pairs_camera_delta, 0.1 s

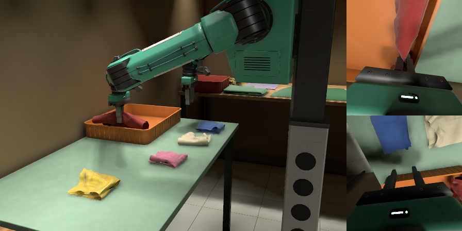R 79 -70 1620, 1 97 26, -37 24 -90, 44. L -235 19 1496, 0 97 26, -36 24 -90, 6. Base. Camera 489, -1 -97 -26

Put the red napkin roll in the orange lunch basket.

R: position x=+0 y=+0 z=+0 | L: position x=+1 y=+15 z=+9 rotation rx=+0.1 ry=+0.0 rz=+0.1 grip=-1 | base forward=+0 left=+0 turn_left=+0.0
